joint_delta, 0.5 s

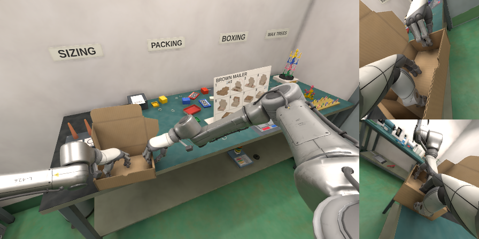R joints 71 56 -106 92 -2 21 69, 612 -106 860, 6 28 -96, 18 94 29, 4, tips 17 41 133, 24 61 134, 9 62 134, -11 47 62. L joints 73 46 -97 103 47 -29 41, 634 42 838, 2 0 -100, -56 83 -1, 65, tips 12 -8 133, 26 -90 135, 7 -90 135, -11 -43 69. Torso joints 734. Base. Head -23 37. Camera 133 -34 1447, 74 -31 -60, -39 -92 0

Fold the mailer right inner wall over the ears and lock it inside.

R613436356475484467601496t501515495i501496499m497495498r500500498 L491493496484499510493497t500496500i500499500m500501500r500500500 T499 B500500500
